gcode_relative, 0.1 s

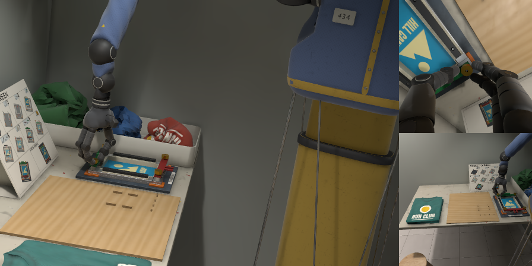R 251 -765 72, 0 0 -100, 93 -37 0, 24, tips 0 -25 177, 15 22 178, -15 22 178. Camera 2032 234 803, -90 -33 -28, -38 91 15

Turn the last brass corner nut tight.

G91 G1 X0.2 Y-0.5 Z-0.1 A0.0 B0.0 C10.2 S24.4
